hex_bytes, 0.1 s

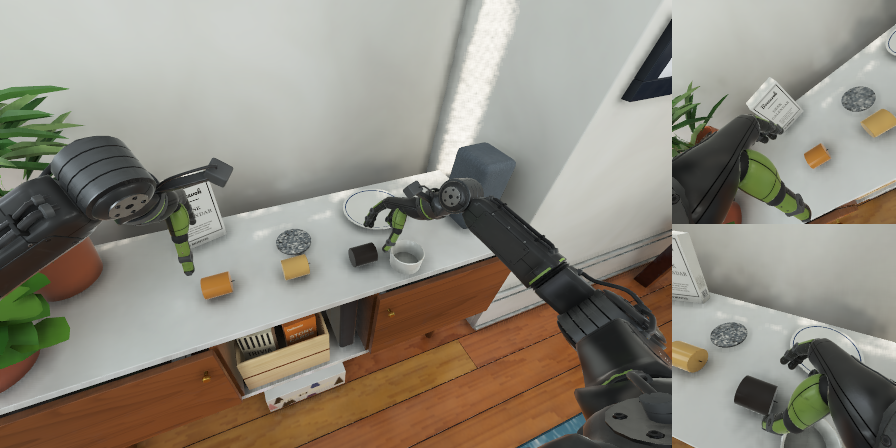R 104 515 523, -46 87 -18, -35 1 94, 75, tips 15 2 125, 23 91 126, 6 92 125, -10 40 66, -22 39 60. L -246 363 350, 0 100 0, 35 0 -94, 96, tips 15 12 123, 21 -106 124, 4 -106 125, -13 -107 122, -28 -104 102. Camera 593, 0 68 74, 100 0 0

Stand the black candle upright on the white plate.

8077FB88F800800800383800800800800800800800800800800800800800800800800800800800800800000800800800800800800800800800800800800800800800
